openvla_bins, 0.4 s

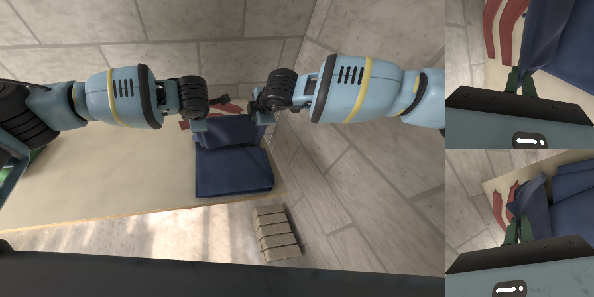R 115 -120 551, -8 7 99, 9 99 -6, 7. L -82 -100 534, -8 6 100, 11 99 -5, 10. Base. Head 3 49. Camera 519, 0 -66 -75

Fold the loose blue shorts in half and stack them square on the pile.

132 148 120 133 127 128 14 131 149 120 133 127 128 13 128 128 128 128 128
